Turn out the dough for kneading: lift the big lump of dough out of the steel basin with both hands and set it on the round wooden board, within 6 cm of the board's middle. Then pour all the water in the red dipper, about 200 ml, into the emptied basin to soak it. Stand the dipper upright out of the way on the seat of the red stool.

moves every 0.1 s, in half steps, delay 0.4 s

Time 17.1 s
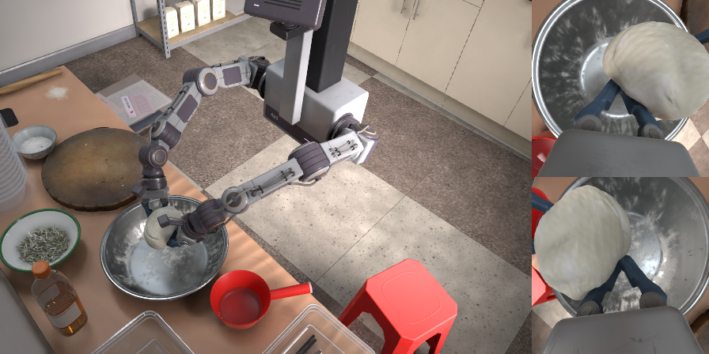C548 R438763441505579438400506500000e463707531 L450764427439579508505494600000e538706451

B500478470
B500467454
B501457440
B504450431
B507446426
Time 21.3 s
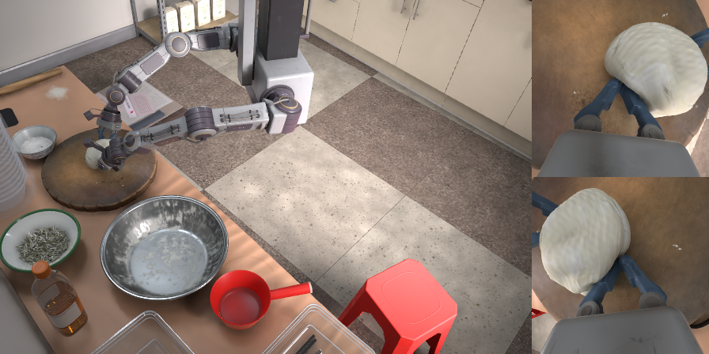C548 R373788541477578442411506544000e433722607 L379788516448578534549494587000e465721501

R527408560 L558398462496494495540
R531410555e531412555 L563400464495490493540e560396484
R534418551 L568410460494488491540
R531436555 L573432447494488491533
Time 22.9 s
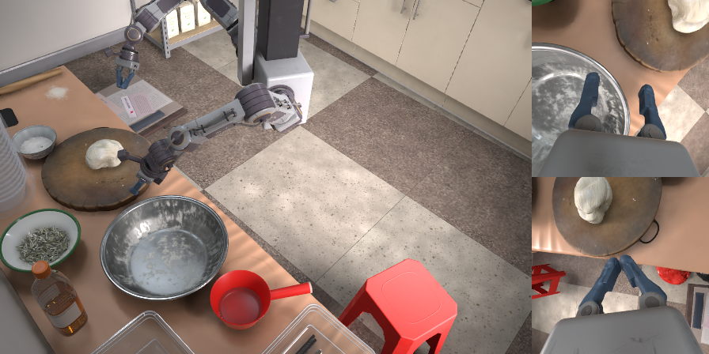C548 R386755585477578442411506544000e447686647 L425757468452586516530499595056e506684480

Le501496504
hold
hold
R500498500
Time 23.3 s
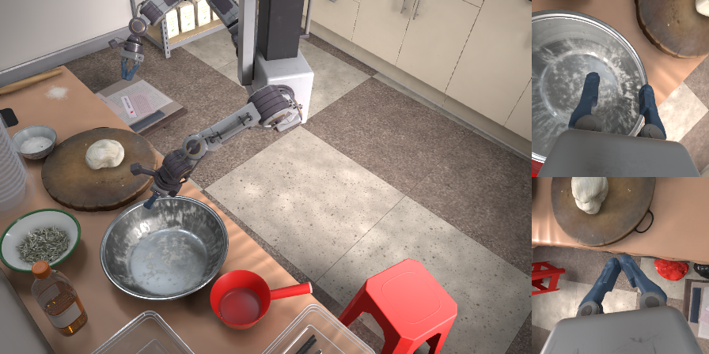C548 R388753592477578442411506544000e451685653 L435756458454588513527500596056e512684478

hold
B499503504
B498509515
B497519531
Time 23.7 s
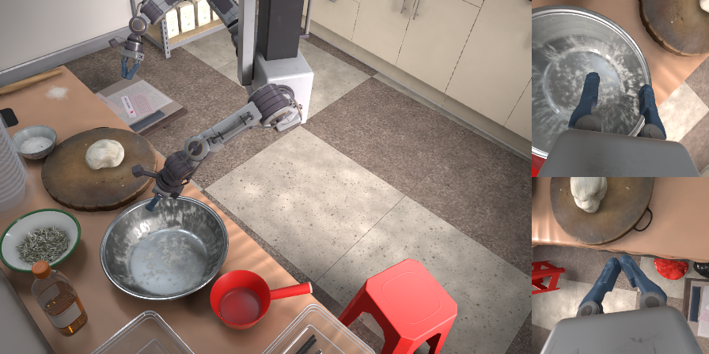C548 R388753593477578442411507544000e451685653 L435756457454588513527500596056e512683478

B495529547
B492537559
B489542569
B487544574
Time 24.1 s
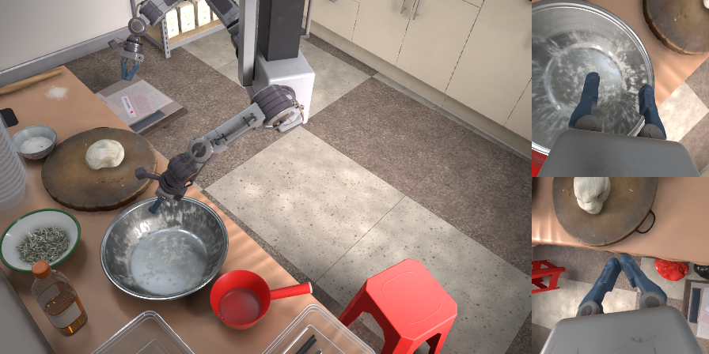C548 R389753585479578442409506541000e450685647 L442757452454588511523500597056e517683475

B487545575
L500500500 B489543571
B491539564
B493532553
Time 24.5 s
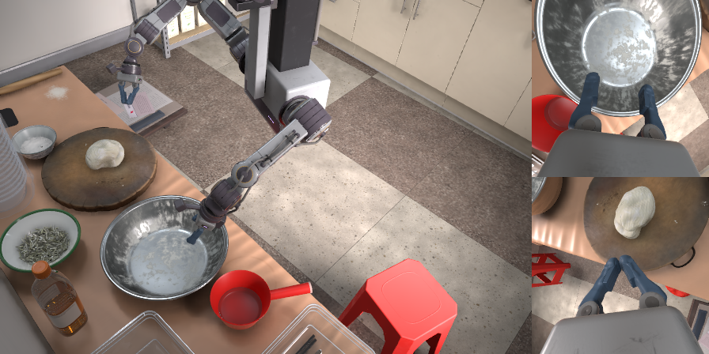C548 R400753546491578439403507523000e447685619 L476756425453588502504500600056e546683462

B495524539
B498514522
hold
hold
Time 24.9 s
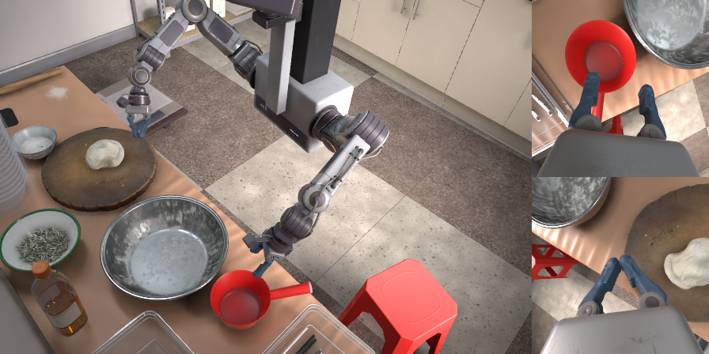C548 R418753510502578438400507505000e451685590 L515756405453588493486500599056e576683455

hold
hold
hold
hold
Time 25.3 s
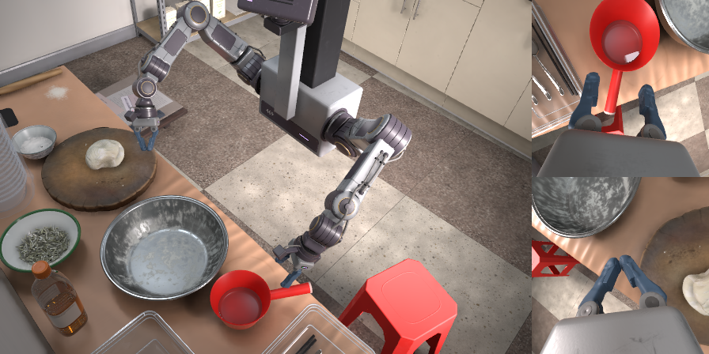C548 R422753503504578438400506501000e452685584 L523756402453588492482500598056e583683454

hold
hold
hold
L503514501
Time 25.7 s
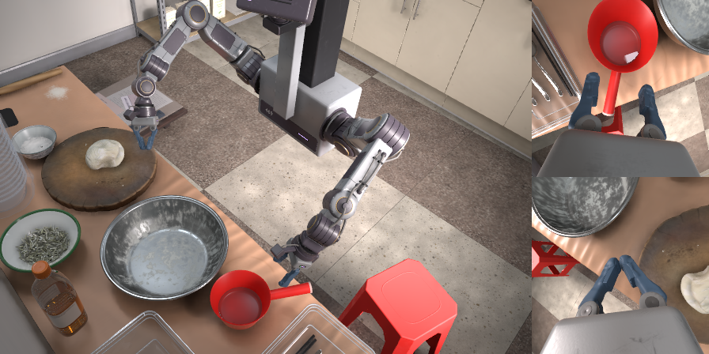C548 R422753503505578438400506501000e452685585 L523756402454588491482500598056e582683454

L505530502
L512560504
L516582507500498500494
L518596508
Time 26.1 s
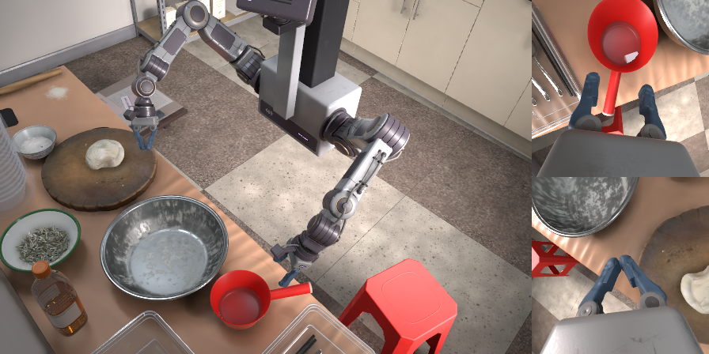C548 R422753503505578438400506501000e452685585 L523757402454588491482500598056e583683454

L518598508
L513590506
L507578501
L501566502
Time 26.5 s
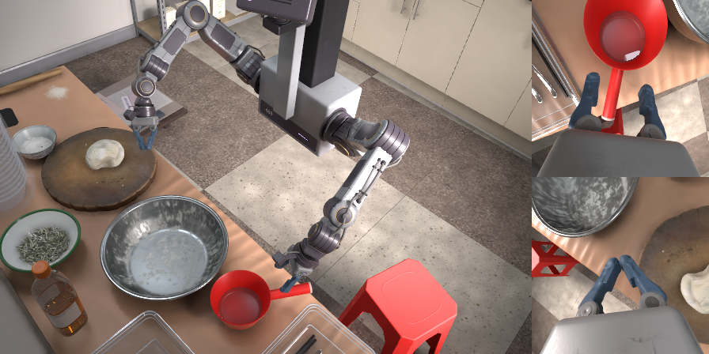C548 R422753503505578438400506501000e452685585 L525769403454588491481500598050e583688450

L498554501
L498542501
L499528498
L499516498
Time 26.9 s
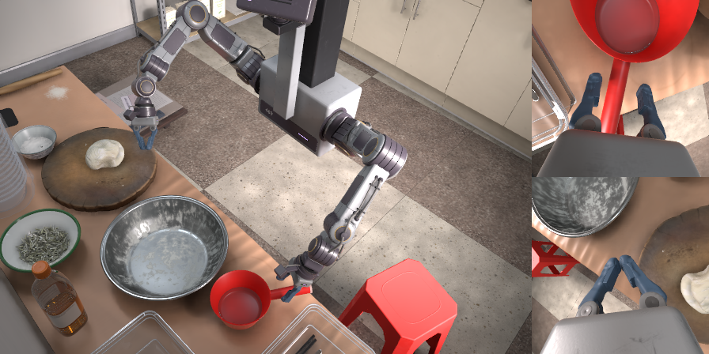C548 R422753503504578438400506501000e452685585 L527783403454588491481500598050e582694445

hold
hold
L500500500500500500460
L500500500500500500460
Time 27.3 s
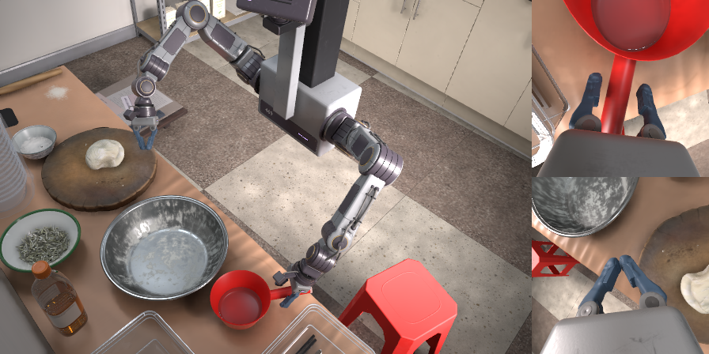C548 R422753503505578438400506501000e452685585 L527789403454588491481500598050e580698443

L500500500500500500460
hold
L500500500500500500460
L500500500500500500465
hold
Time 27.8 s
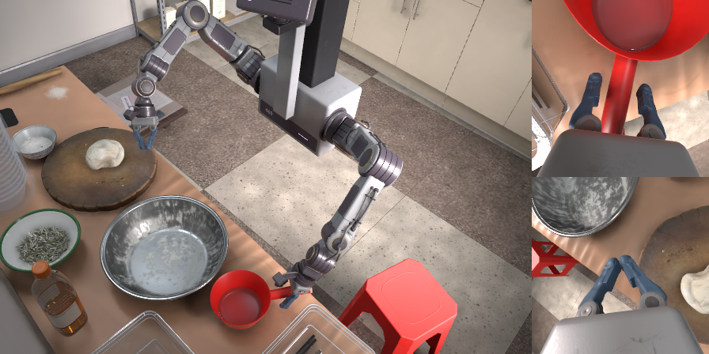C548 R422753503505578438400506501000e452685585 L527789403454588491481500598046e580698443

hold
hold
hold
L500494500
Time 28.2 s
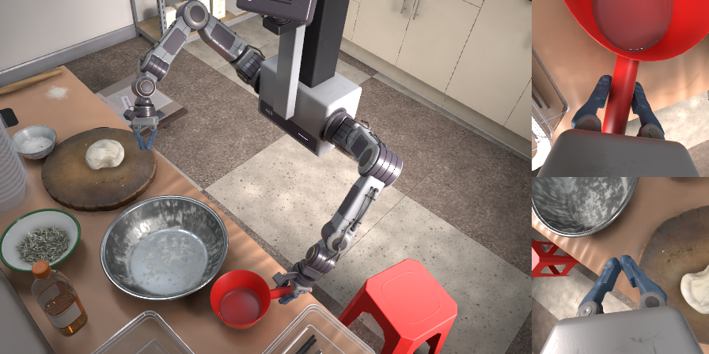C548 R422753503505578438400506501000e452685585 L527789403454588491481500598023e580698443

L500486500
L500470500
L500454500500500500500
L497434499500500500500
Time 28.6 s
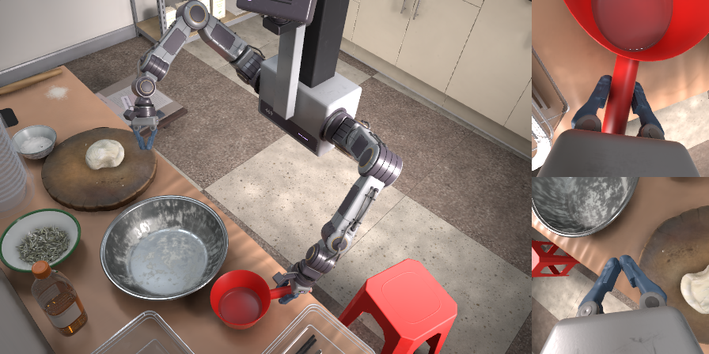C548 R422753503505578438400506501000e452685585 L527789403454588491481500598022e580698443

L497416499
L499404498
L500400500
L500400500
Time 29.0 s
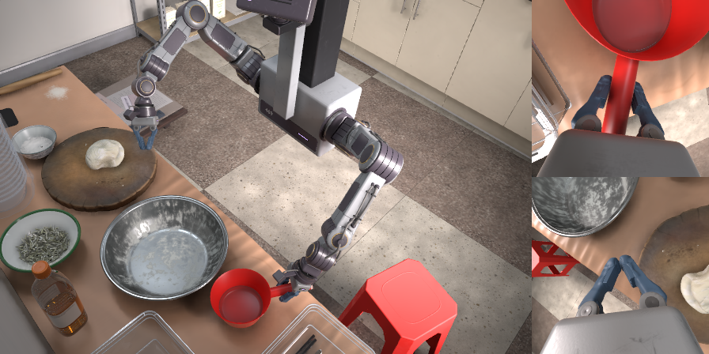C548 R422753503505578438400507501000e452685585 L527784403455589491481500598022e581694446

L497406499
L497422499
L497444499
L499468498
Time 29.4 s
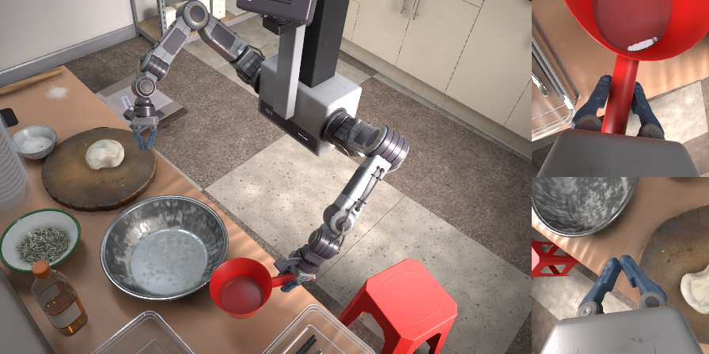C548 R422753503505578438400507501000e452685585 L527769403455589492481500598022e584686452

hold
hold
hold
hold
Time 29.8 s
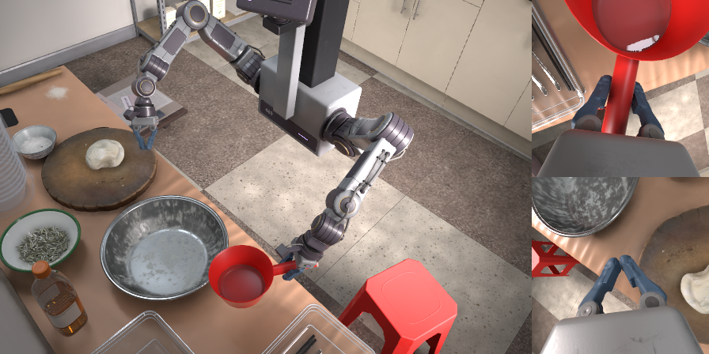C548 R422753503505578438400507501000e452685585 L527756404455589492481500598022e585682456

hold
L484498498497504503500
L464498495493508505500
L430498492489518504500
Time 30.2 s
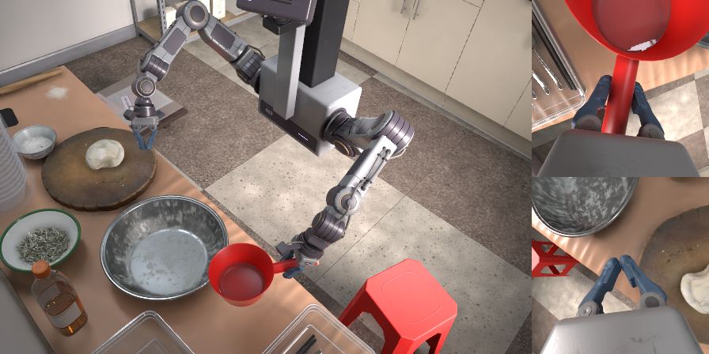C548 R422753503505578438400506501000e452685585 L527756403455589491481500598022e585682456

L403500489484524504500
L383500487481532506500
L372502487479534506500
L367502487478536505500
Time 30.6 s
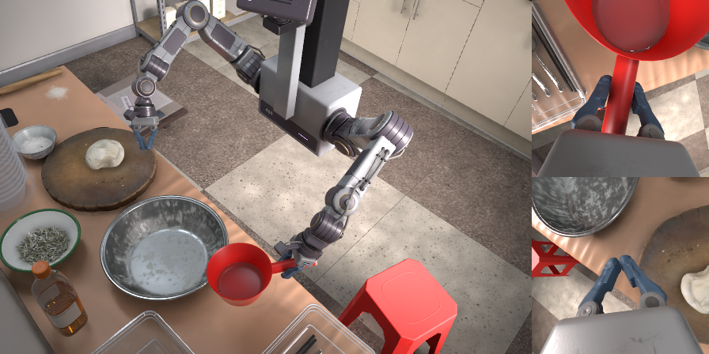C548 R422753503505578438400506501000e452685585 L523756403454589491484502599022e582683454

L366502487478536505500
L371504491474532506500
L384508495471528508500
L406514503465518510500
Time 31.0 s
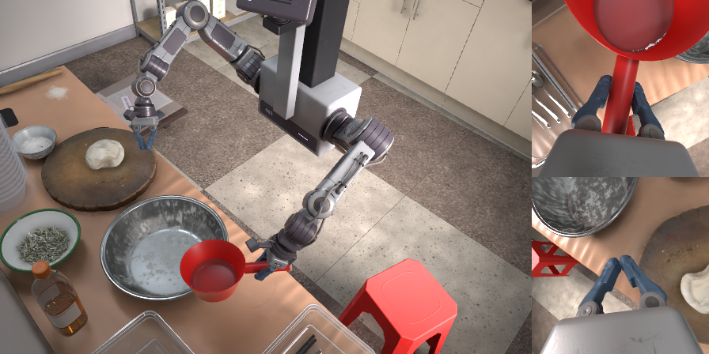C548 R422753503504578438400506501000e452685585 L504756401452587491502511599022e567687451

L427520512461512509500e447502524
L443524519455506512500e459488532
L453526523453504512500
L461526522454502514500
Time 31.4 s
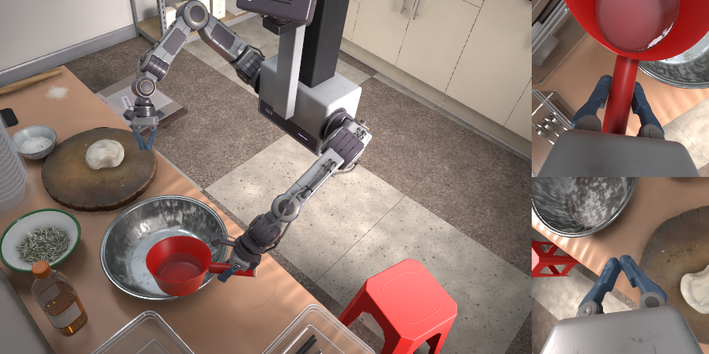C548 R422753503504578438400506501000e452685585 L483758400449585487519526595022e553694451

L468522522456502513500
L475518519460502512500
L481512516463500509500
L488508513467500509500
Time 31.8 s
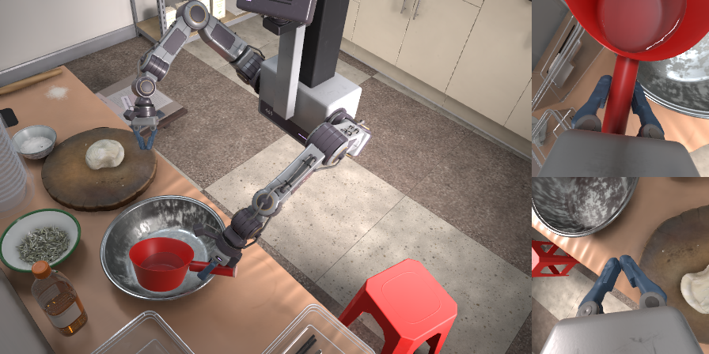C548 R422753503505578438400506501000e452685585 L473762403443576468520551584022e546692456

L494502511471500508500
L497498510475502508500
L499496509477502507500
L502494510479502506500
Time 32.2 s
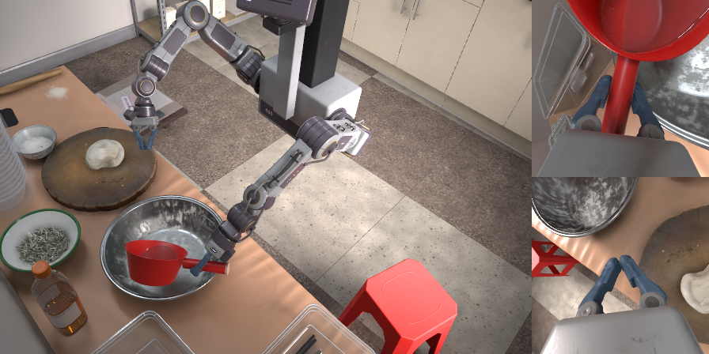C548 R422753503505578438400506501000e452685585 L469765406439562451516570569022e540692460

L502494510479500506500
L503492512477500507500
L503490512475500508500
L503488514473500507500
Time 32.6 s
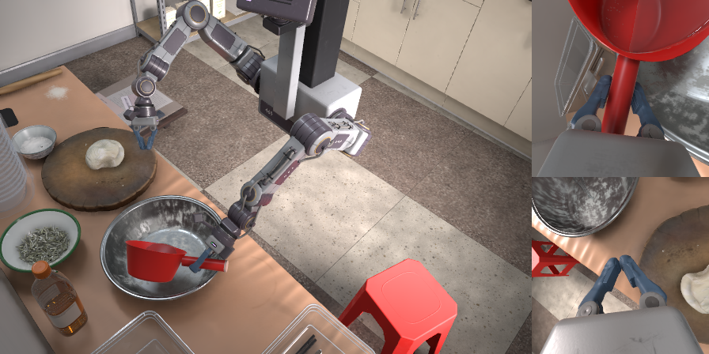C548 R422753503505578438400507501000e452685585 L468765408436552443514581558022e538692463

L503486514473500507500
L502484516471500508500
L502484516471500508500
L503484518467500509500e474514517
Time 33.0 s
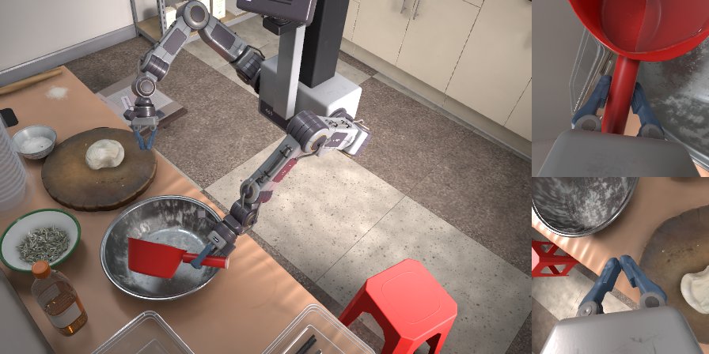C548 R422753503505578438400507501000e452685585 L469764410435541436510588546022e536692465

L504484520465500510500
L505482524463500511500
L506482526461500509500
L506482526461500509500
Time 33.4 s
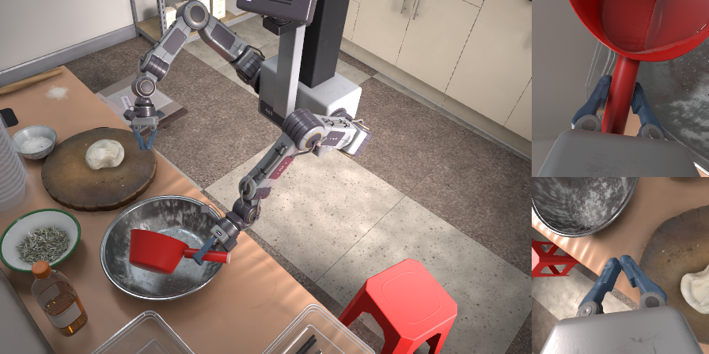C548 R422753503505578438400507501000e452685585 L469761412434527430507595530022e533693467

L505482524463500509500
L504484520469500508500
L503488514476500505500
hold
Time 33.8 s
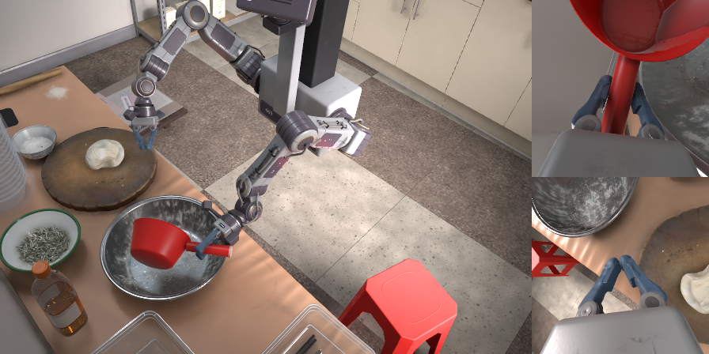C548 R422753503505578438400506501000e452685585 L471758416433507426501600509022e530698467

hold
L500500500
hold
hold
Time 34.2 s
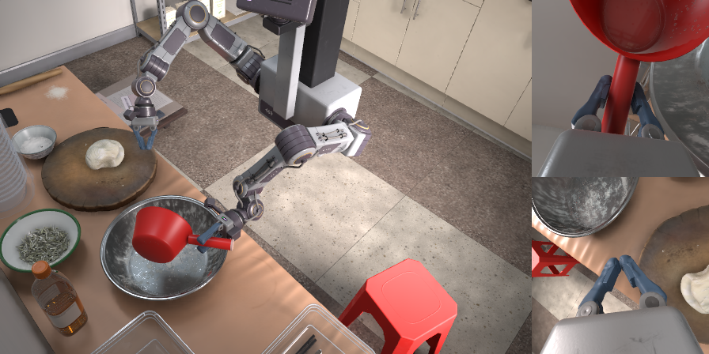C548 R422753503505578438400506501000e452685585 L471756420432492427498600492022e530704462

hold
hold
hold
hold
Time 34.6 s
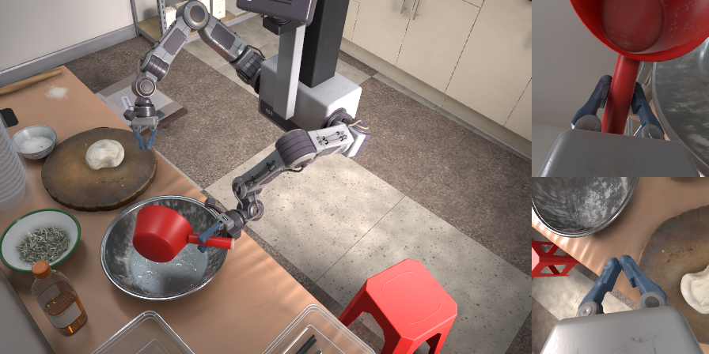C548 R422753503505578438400506501000e452685585 L471756420433491427497599490022e530705461

hold
hold
hold
hold
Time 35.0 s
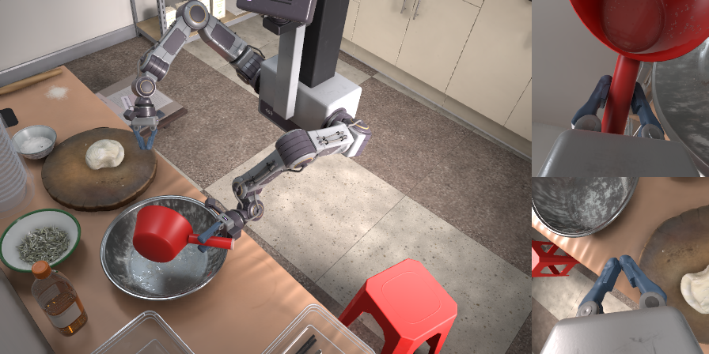C548 R422753503505578438400506501000e452685585 L471756420433491427497599490022e530705461

hold
hold
hold
hold
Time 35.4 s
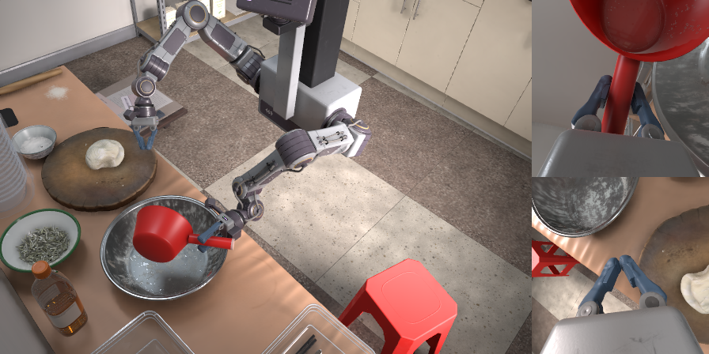C548 R422753503505578438400506501000e452685585 L471756420433491427497599490022e530705461

hold
hold
hold
hold
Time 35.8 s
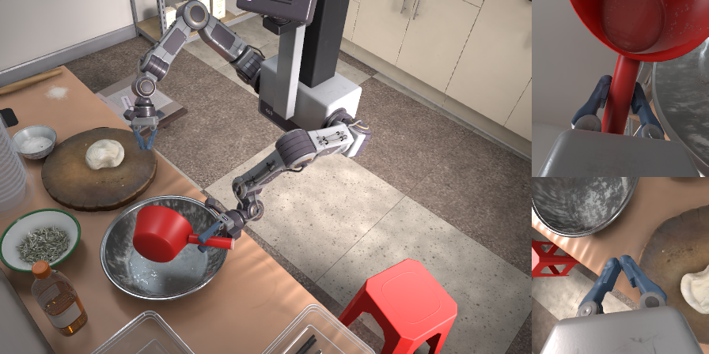C548 R422753503505578438400506501000e452685585 L471756420433491427497599490022e530705461

hold
hold
hold
hold
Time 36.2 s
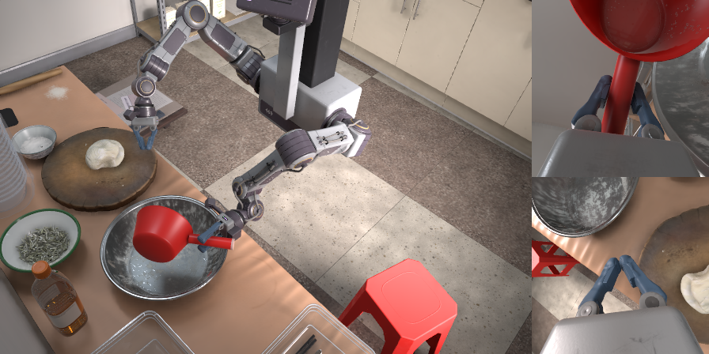C548 R422753503505578438400506501000e452685585 L471756420433491427497599490022e530705461

hold
hold
hold
hold
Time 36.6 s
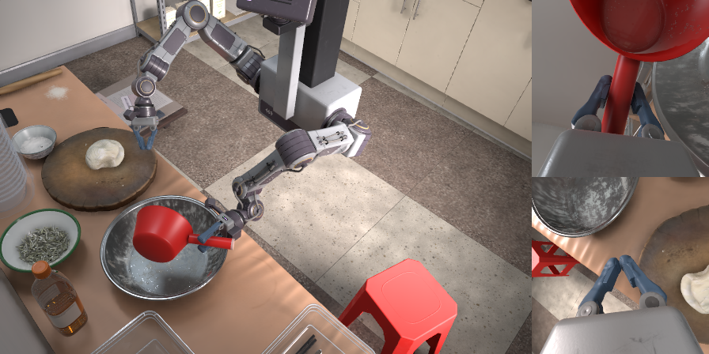C548 R422753503505578438400506501000e452685585 L471756420433491427497599490022e530705461

hold
hold
hold
hold
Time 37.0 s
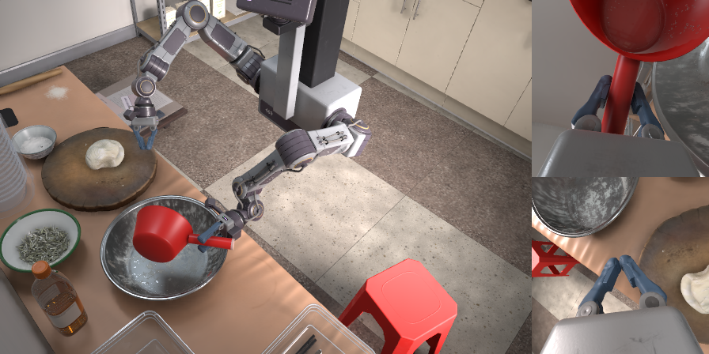C548 R422753503505578438400506501000e452685585 L471756420433491427497599490022e530705461

hold
hold
hold
hold
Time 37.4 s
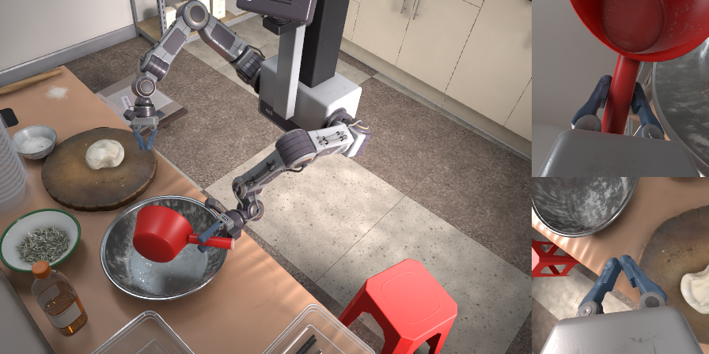C548 R422753503505578438400506501000e452685585 L471756420433491427497599490022e530705461

hold
hold
hold
hold
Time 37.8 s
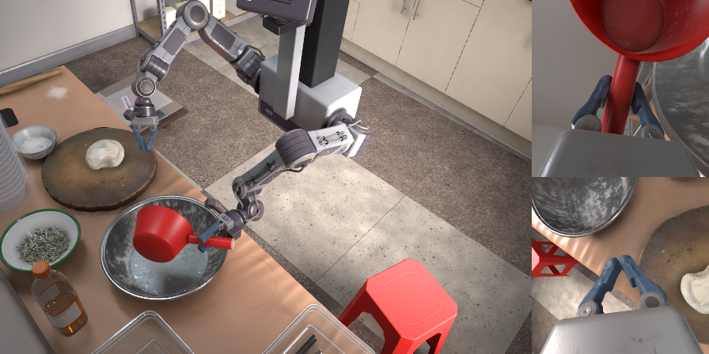C548 R422753503505578438400506501000e452685585 L471756420433491427497599490022e530705461

L499498496504500500500
L496498491510500498500
L496494484522498495500
L495492478532498494500
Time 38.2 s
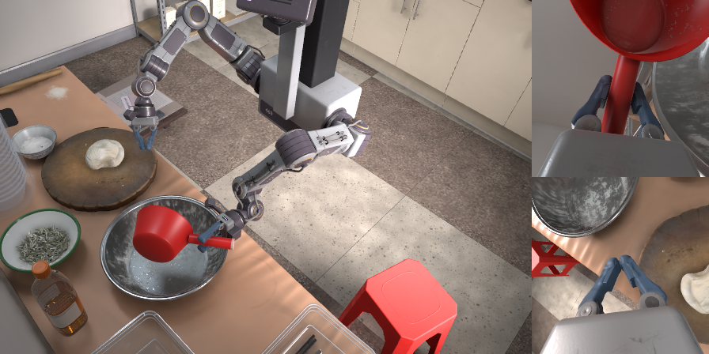C548 R422753503505578438400506501000e452685585 L471756420433491427497599490022e530705461

L495490472541498490500e509430550
L495488472545498488500
L498488475545498488500
L504488479546496490500
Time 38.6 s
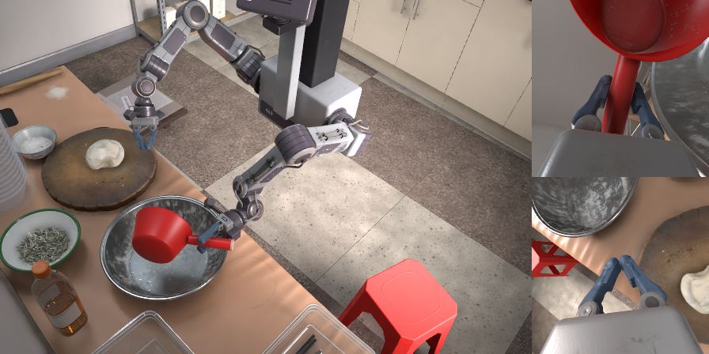C548 R422753503505578438400506501000e452685585 L471756418433497426499600498022e530699466

L515488483545492493500
L523488488545488495500
L529488492545486495500
L534488493545484495500
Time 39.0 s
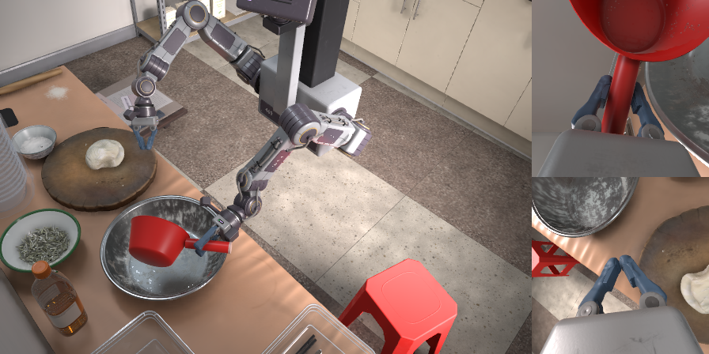C548 R422753503505578438400506501000e452685585 L470754413435521427505597523022e534688471

L536488494543484495500
L536490494543484495500
L539492495542482498500
L543496495541480501500
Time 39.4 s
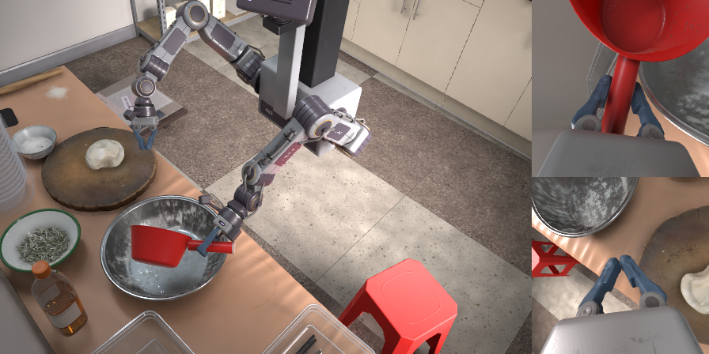C548 R422753503505578438400507501000e452685585 L474752411441542431507588548022e543682469

L549500493541478505500
L553504492540476508500
L555506491538474508500e543494485
L555506491538474508500
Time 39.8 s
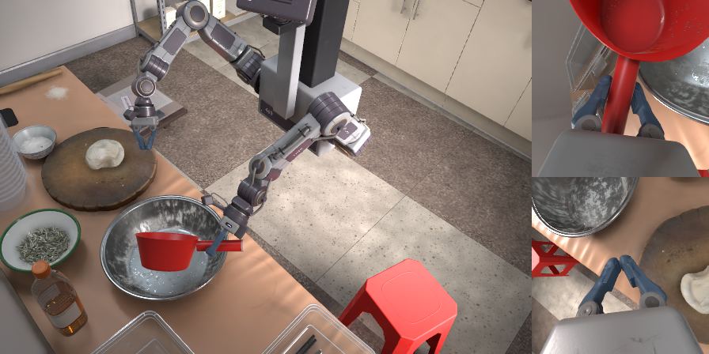C548 R422753503505578438400507501000e452685585 L480750410449560439504573569022e551679467

L555506491538474508500
L553506492538474508500
L555506491538474508500
L555506493538474508500
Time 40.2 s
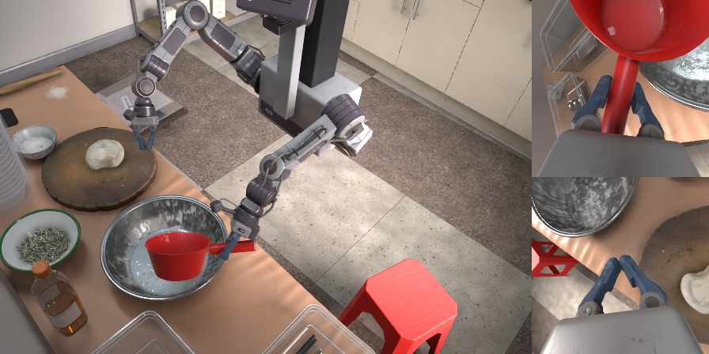C548 R422753503505578438400507501000e452685585 L489751409454572447490555583022e559678464

L555506493539476510500
L553506494539476510500
L551506492536476509500
L548504491533476508500
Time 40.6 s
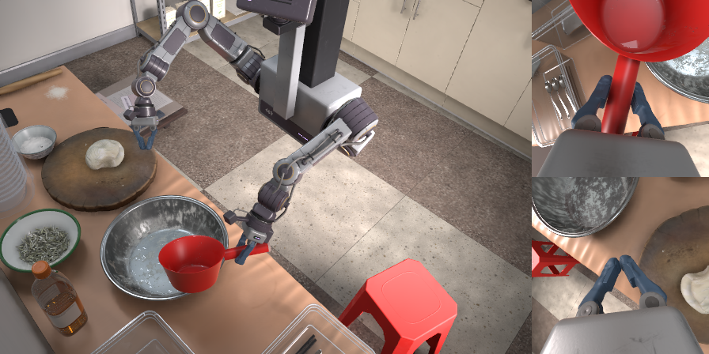C548 R422753503505578438400507501000e452685585 L499752408458581458475534591022e567678460

L538504493528480506500
L528502495521486504500
hold
L506500500
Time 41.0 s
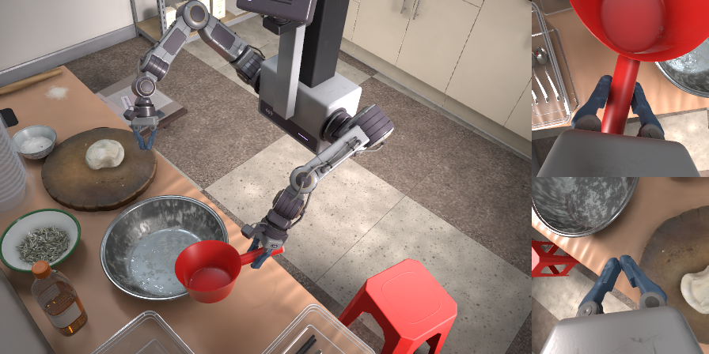C548 R422753503505578438400507501000e452685585 L508753406459586471460512591022e575680457

hold
hold
hold
hold
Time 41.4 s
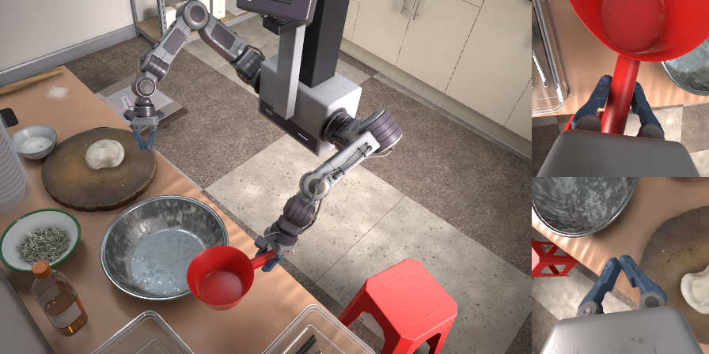C548 R422753503505578438400507501000e452685585 L512754406459588478453500588022e578682455

B498500502
B492502510
B483506523
B472509537
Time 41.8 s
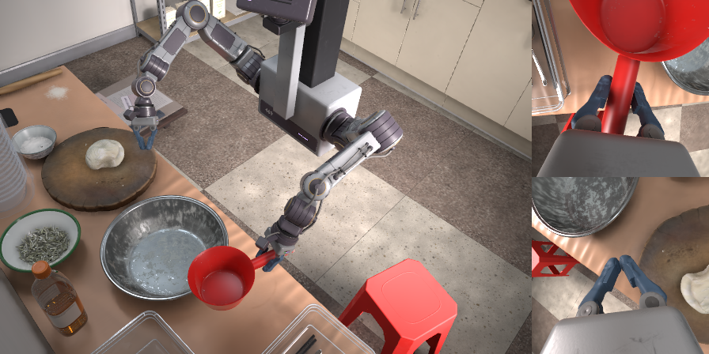C548 R422753503505578438400506501000e452685585 L512754406459588478453500588022e578682455

B463512549
B455514560
B448516568
B443516575
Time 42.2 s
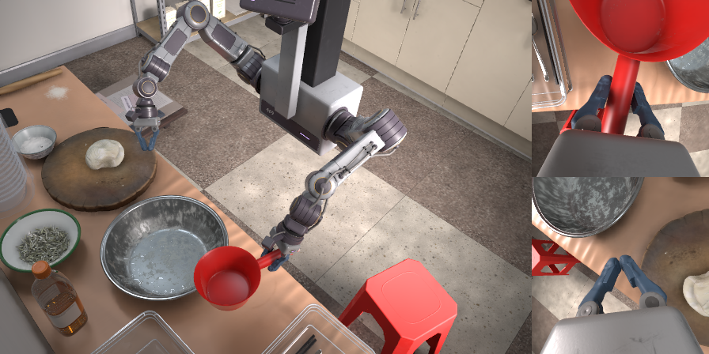C548 R427753500507578438400506497000e456685582 L522754407460588476450500586022e589682460

B439517579
B438517581
B439517580
B442516577
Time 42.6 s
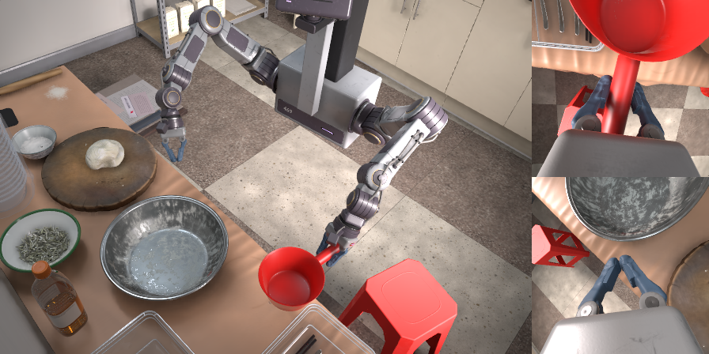C548 R456753489518578441402506479000e470685575 L565754414464588469435500576022e624682480

B446515572
B451514564
B458512555
B467510543
